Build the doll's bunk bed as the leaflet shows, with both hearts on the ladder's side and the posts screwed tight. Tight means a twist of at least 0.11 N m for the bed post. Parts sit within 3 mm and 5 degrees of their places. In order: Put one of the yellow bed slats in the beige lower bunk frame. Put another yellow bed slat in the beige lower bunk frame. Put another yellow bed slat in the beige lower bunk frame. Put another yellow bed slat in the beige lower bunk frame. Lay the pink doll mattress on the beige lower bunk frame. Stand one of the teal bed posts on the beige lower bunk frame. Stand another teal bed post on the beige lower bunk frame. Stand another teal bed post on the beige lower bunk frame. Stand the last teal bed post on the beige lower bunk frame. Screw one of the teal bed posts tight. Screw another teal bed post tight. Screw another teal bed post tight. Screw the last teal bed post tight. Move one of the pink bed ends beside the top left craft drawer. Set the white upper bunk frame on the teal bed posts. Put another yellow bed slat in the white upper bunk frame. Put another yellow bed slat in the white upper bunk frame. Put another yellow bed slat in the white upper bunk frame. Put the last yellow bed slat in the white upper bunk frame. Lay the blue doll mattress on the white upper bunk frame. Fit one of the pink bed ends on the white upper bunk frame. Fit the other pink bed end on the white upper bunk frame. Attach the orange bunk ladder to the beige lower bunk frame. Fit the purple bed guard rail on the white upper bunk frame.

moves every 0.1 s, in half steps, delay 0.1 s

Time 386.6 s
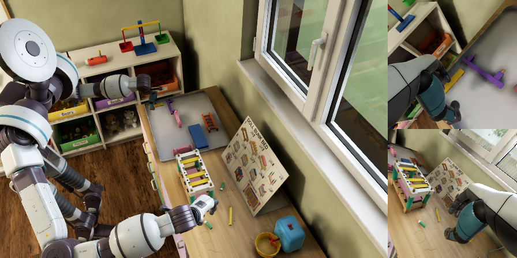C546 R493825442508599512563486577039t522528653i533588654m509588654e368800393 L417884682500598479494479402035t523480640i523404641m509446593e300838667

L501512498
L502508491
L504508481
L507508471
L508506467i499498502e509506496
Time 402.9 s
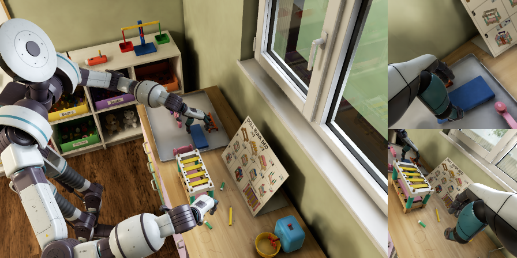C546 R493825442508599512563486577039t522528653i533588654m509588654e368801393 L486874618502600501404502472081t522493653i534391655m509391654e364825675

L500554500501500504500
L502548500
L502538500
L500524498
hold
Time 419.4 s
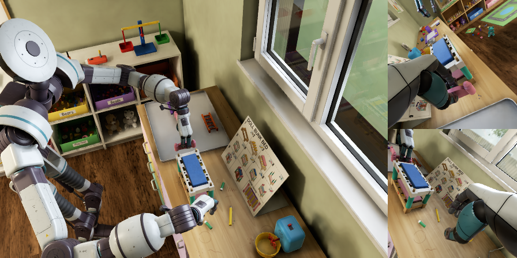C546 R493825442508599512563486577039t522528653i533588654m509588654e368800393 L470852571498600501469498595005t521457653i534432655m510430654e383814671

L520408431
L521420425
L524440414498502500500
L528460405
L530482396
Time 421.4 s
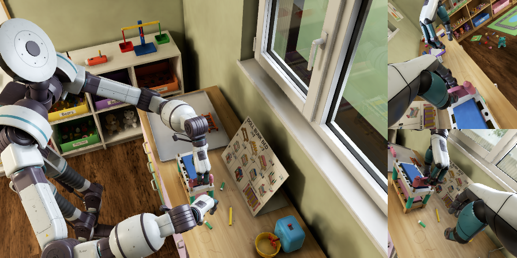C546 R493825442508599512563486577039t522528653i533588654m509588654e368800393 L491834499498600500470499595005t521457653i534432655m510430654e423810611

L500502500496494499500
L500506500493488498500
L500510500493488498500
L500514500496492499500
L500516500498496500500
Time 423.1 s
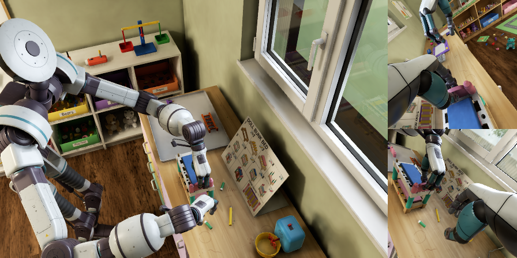C546 R493825442508599512563486577039t522528653i533588654m509588654e368800393 L491842498500600495462504592006t522457653i533432655m511430654e418816613

hold
Lt500500499i500499499m500499499
L500498500i500499500
L500486500t500504500i499495500m501495500
L500470502t500508500i499489499m500491500
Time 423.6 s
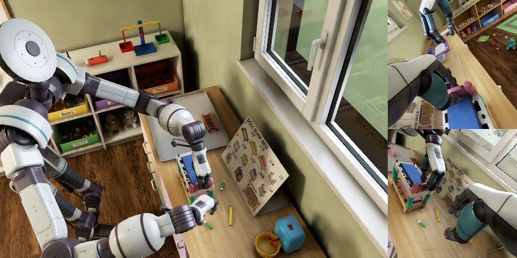C546 R493825442508599512563486577039t522528653i533588654m509588654e368801393 L491842498500600495462504592011t522460653i534429655m512428654e418816613

L497458513500504500500t500510500i500488499m498488500
L494458528500508500500t500508500i501489499m498491500
L490468554502516500500t500504500i501494500m498495500
L486482578502524500500t500501500e494482561
L480498597500530502500e485488576
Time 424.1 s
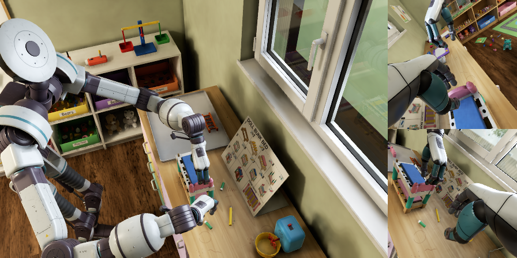C546 R493825441508599512563485577039t522528653i533588654m509588654e368800393 L490834504500600496467504594034t522470653i534415654m510415654e420813617

L479508610500534502500
L478516614500536502500
L478516612500536502500
L476518613503534503500
L476520613503534503500
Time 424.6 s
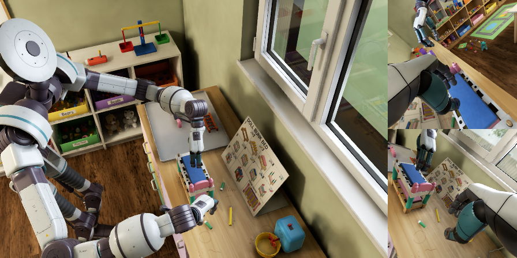C546 R493825442508599512563485577039t522528653i533588654m509588654e368800393 L484835530499600496495504600035t522470653i534415654m509415654e414811636

L478520612502536501500
L476524613502536501500
L476526613502536501500
L475526611503534503500
L475528611503534503500
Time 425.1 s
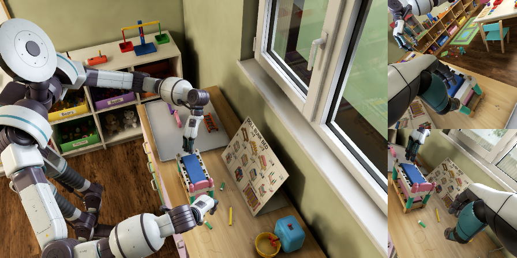C546 R493825442508599512563485577039t522528653i533588654m509588654e368801393 L478840557499600497524503597035t522470653i534415654m509415654e406810651

L475530611502534501500
L477532610502536501500e474482547
L477532610502536501500e476480545
L475532611502534501500e475480541
L475532609502534501500e473484540
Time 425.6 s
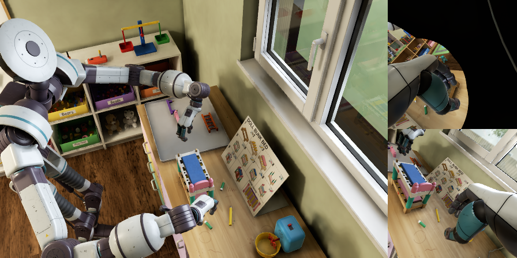C546 R493825442508599512563486577039t522528653i533588654m509588654e368801393 L471847585498600499552502585035t522470653i534415654m509415654e399807663

L475534609502534501500
L475536609502534501500
L477534609502534501500e480460544
L477534609502534501500e482456544
L475536611502534500500e482452544
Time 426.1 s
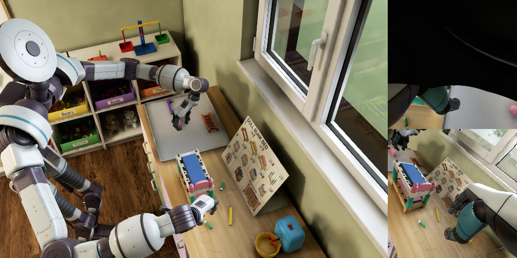C546 R493825442508599512563486577039t522528653i533588654m509588654e368800393 L465855611498600499574502567035t522470653i534415654m509415654e392802674

L473540609502534500500e479460540
L475536609502534500500e480464536
L476536607502534500500e478476528
L478534598502532500500e482472527
L482528587502528500500e487470524
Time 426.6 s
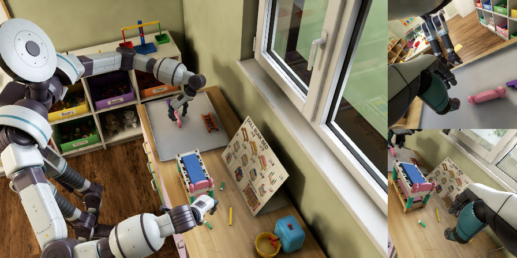C546 R492825442508599512563486577039t522528653i533588654m509588654e368801393 L458864639498600500590502543035t522470653i534415654m509415654e386792683

L485524565502520501500e490480517
L490516544502512500500
L496508519502506500500
L499502506
hold
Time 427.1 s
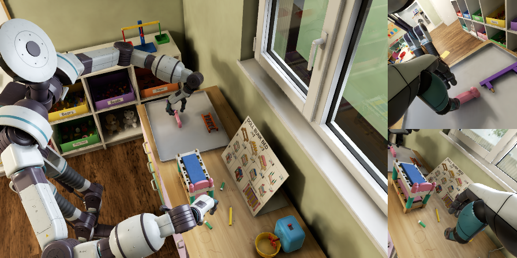C546 R493825442508599512563486577039t522528653i533588654m509588654e368801393 L455869654498600501596501528035t522470653i534415654m509415654e383788688

hold
L500516500
L499532502
L499546502500500498500
L499546502
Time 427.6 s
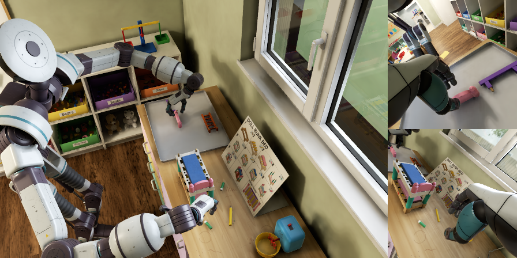C546 R492825442508599512563486577039t522528653i533588654m509588654e368801393 L455872654498600501596501528035t522470653i534415654m509415654e384789687

L498544500501498498500
L498536500501498498500
L498526500
L500516500
hold
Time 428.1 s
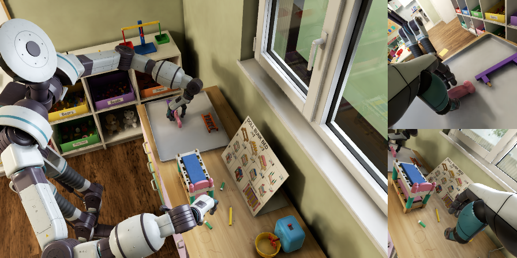C546 R493825442508599512563486577039t522528653i533588654m509588654e368801393 L455881654500600502596500529035t522470653i534415654m509415654e383793685

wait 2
Lt500497500i500502500m500503500
Lt500496500i500504500m500504500
Lt500496500m500504500
Lt500497500i500504500m500504500
Lt500497500i500504500m500504500
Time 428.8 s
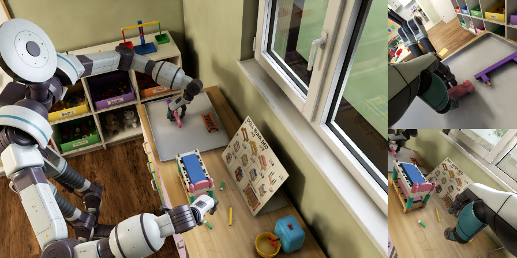C546 R493825442508599512563486577039t522528653i533588654m509588654e368801393 L455882654500600502596499529028t522467653i534418654m509418654e384793685

Li500504500m500504500
Lt499497500i500504500m500505500
Lt499497500i500504500m500505500
Lt500497500i500504500m500505500
Lt500497500i500504500m500505500
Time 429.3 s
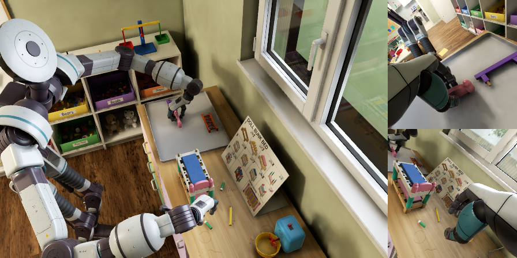C546 R493825442508599512563486577039t522528653i533588654m509588654e368801393 L455882654500600502596499529018t521463653i534424654m509425654e384793685

Lt500497500i500504500m500505500
Lt500497500i500504500m500505500
Lt500499500i500505500m499500500
Lt500501500i500505500m500499500
Lt500494498i499502499m499504498
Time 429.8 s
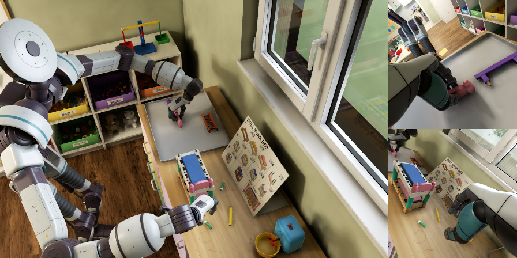C546 R493825442508599512563486577039t522528653i533588654m509588654e368801393 L455882654500600502596499529010t521460653i534429655m509430655e384793685

Lt502480494i498507497m499510496
Lt504468488i497512494m499515493
Lt504466486i497515493m499516492
L501492494500498500500
L503476485500492500500t504468487i497516494
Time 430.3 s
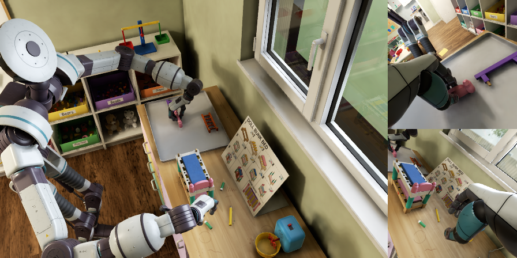C546 R493825442508599512563486577039t522528653i533588654m509588654e368801393 L455882654500600502596499529006t522457652i534431654m510431654e384793685

L506460466500484500500m497517492
L509448444500476500500e505486503
L513442425500468500500
L514438414498460500500
L516440406498456500500
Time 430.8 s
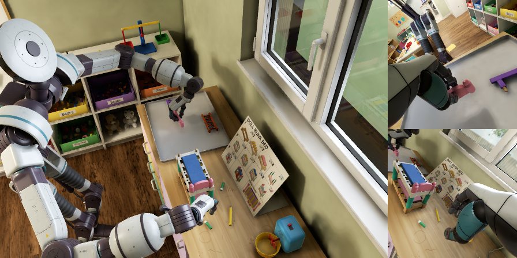C546 R493825442508599512563486577039t522528653i533588654m509588654e368801393 L457872644500600503590499543005t522457652i534431655m508432655e384791685

L518440403498456500500
L519442401498456500500
L519442401498456500500e513496493
L519444399498454500500e513496493
L521446398498454499500e512498491
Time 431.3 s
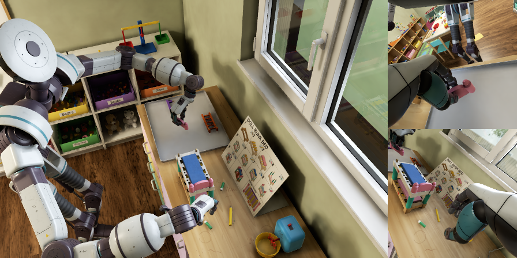C546 R493825442508599512563486577039t522528653i533588654m509588654e368801393 L461858620499600503568499573005t522457652i534431655m508432655e387791683

L518448397496454499500e512502489
L518450397498454499500
L520454396498452499500
L520456394498452499500
L519458392498452499500
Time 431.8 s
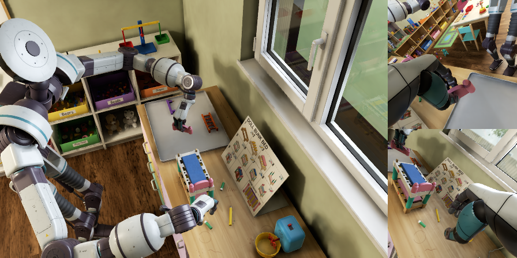C546 R493825442508599512563486577039t522528653i533588654m509588654e368800393 L466845595498600503534498594005t522457652i534431655m508432655e391791680

L519460392498452499500e525502477
L519462392498452499500
L519462390498452499500
L514468396498454499500
L513478408498458499500
